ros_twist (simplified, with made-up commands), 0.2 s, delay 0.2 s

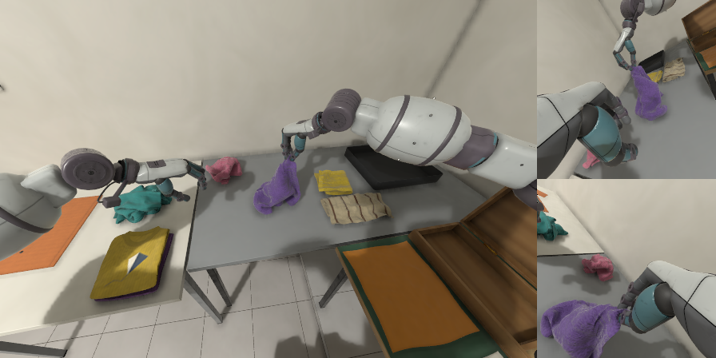R 753 -195 1026, 10 6 -99, 86 50 12, 0, tips 22 48 153, 32 66 155, 7 64 154. L 658 157 994, 16 -27 -95, -47 82 -31, 40, tips 21 -28 153, 30 -88 155, 6 -88 154. Base. Head -10 42. Camera 213 -14 1415, 73 -13 -67, -17 -98 0

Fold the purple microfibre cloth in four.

right_twist: {linear: {x: -0.008, y: 0.036, z: 0.115}, angular: {x: 0.03, y: -0.05, z: 0.20}}
right_gripper: {position: 0.000}
right_thumb: {thumb_x: 0.000, thumb_y: 0.000, thumb_z: 0.000}
right_index: {index_x: 0.000, index_y: 0.000, index_z: 0.000}
right_middle: {middle_x: 0.000, middle_y: 0.000, middle_z: 0.000}
left_twist: {linear: {x: 0.000, y: 0.000, z: 0.000}, angular: {x: 0.00, y: 0.00, z: 0.00}}
left_gripper: {position: 0.040}
left_thumb: {thumb_x: 0.000, thumb_y: 0.000, thumb_z: 0.000}
left_index: {index_x: 0.000, index_y: 0.000, index_z: 0.000}
left_middle: {middle_x: 0.000, middle_y: 0.000, middle_z: 0.000}
cmd_vel: {linear: {x: 0.000, y: 0.000}, angular: {z: 0.00}}
head: {pan: 0.00, tilt: 0.00}
